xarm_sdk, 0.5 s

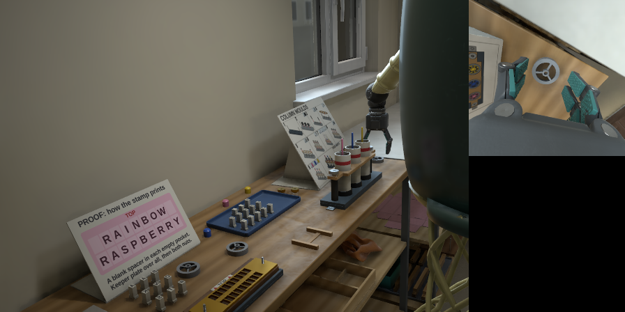R 786 -712 52, -1 1 -100, -90 -44 1, 74. Camera -252 756 558, 78 -56 -27, -60 -79 -8
arm.set_servo_cartesian([786.3, -711.9, 52.3, 179.7, 0.8, -63.9])
arm.set_gripper_position(561)

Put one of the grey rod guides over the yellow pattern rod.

arm.set_servo_cartesian([786.9, -710.3, 52.3, 179.9, 0.5, -63.8])
